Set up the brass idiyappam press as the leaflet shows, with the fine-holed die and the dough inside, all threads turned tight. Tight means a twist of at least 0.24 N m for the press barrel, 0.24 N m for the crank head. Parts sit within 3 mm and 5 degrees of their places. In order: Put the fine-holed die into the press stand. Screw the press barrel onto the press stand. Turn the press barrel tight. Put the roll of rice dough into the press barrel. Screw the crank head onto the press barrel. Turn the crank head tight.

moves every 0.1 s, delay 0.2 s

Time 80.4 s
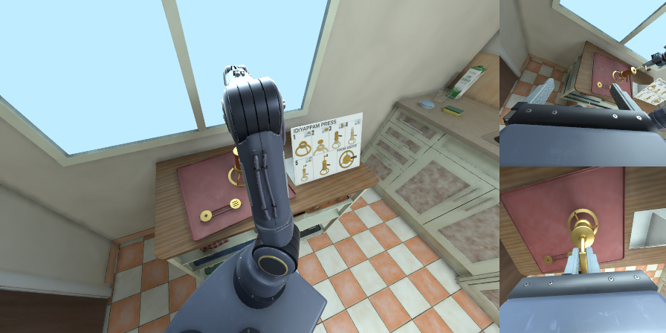C551 R494613389500600500596500526014e504539313 L395560243489566574583464544110e477535189 E453549

hold
R501500500500500500500
hold
hold
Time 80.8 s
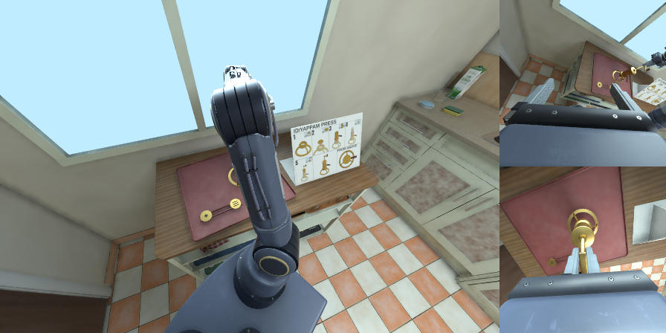C551 R494613389500600500598500521014e502539313 L395560243489566574583464544110e477535189 E453549

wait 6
R501499499500500500522
hold
hold
hold
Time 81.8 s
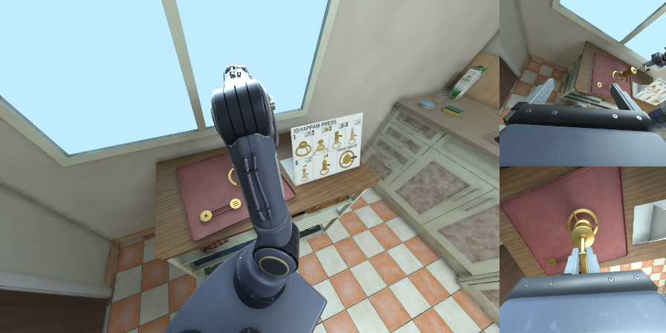C551 R494613389500600500598500522014e502539312 L395560243489566574583464544110e477535189 E453549

R500500499
hold
R500497499
R500488499500502500500e493501498
R502479497501500500524e492500494
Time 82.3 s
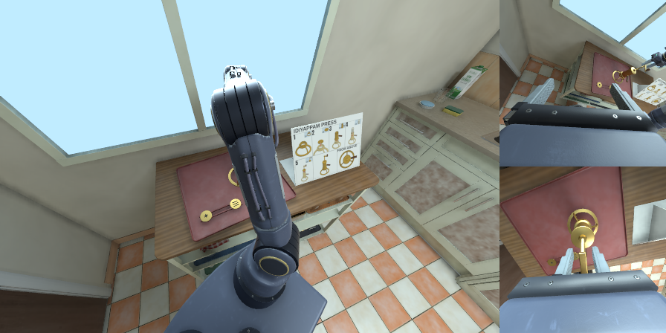C551 R494613389500600500598500522036e502539312 L395560243489566574583464544110e477535189 E453549

R505472492503495500500e498495484
R509471487506490501500e506489474
R515478480508486501500e511486465
R519485475509485501500e516486458
